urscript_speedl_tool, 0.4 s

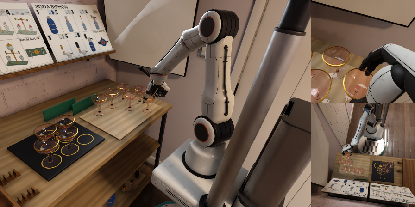R 29 586 1094, -31 93 18, 51 0 86, 81, tips 21 11 177, 34 116 178, 8 111 178, -14 57 93, -30 56 84. Base. Camera 699, 6 50 87, 99 -11 0

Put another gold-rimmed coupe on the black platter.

speedl(in_tool([0.000, 0.000, 0.000, 0.00, 0.00, 0.00]), a=5)
rq_move(137)
set_thumb([0.000, 0.035, 0.000])
set_index([-0.003, -0.015, 0.000])
set_middle([0.000, -0.009, -0.003])
set_ring([0.000, 0.001, -0.009])
set_little([0.001, 0.002, -0.008])
set_base([0.000, 0.000, 0.000])
